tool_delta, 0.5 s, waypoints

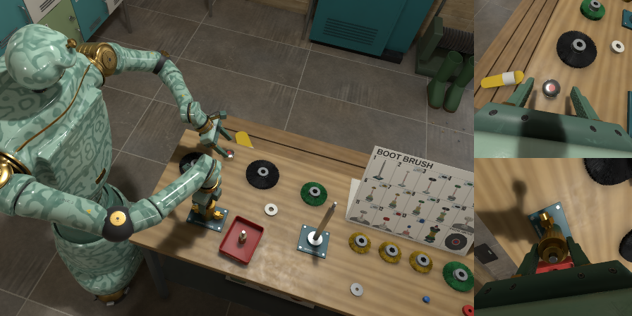R -32 1122 600, 0 100 0, 45 0 89, 52. L 31 1144 864, 64 76 -10, -16 1 -99, 72. Base. Camera 1994, 5 82 58, 100 -6 0

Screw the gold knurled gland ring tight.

R500501502499502579490 L500500500 B500500500
